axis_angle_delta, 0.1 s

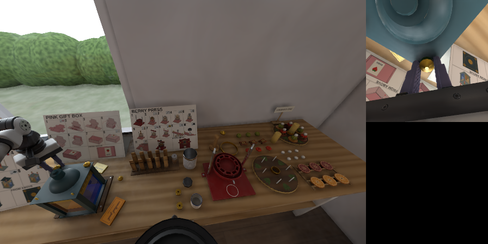R 607 497 194, 0 0 -100, -75 66 0, 24. Base. Head -7 39. Camera 255 -10 676, 77 -9 -63, -12 -99 0

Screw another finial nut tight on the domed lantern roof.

position: 0.0 0.0 0.0; rotation: 0.00 0.00 -1.00 17.5; gripper: 3.5
base: 0.0 0.0 0.0
head: -0.1 0.0
